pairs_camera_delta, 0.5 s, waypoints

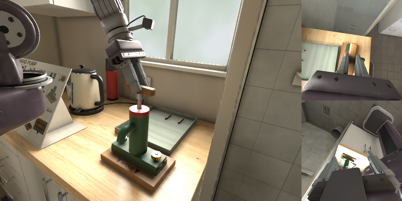R -213 56 -36, 20 73 65, -97 22 5, 94. L -31 -37 432, 36 93 5, -56 26 -78, 21. Base. Camera 375, 6 -94 -35

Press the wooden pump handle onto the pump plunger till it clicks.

R: position x=+0 y=+0 z=+0 | L: position x=-1 y=+10 z=+4 grip=-20 | base forward=+0 left=+0 turn_left=+0.0
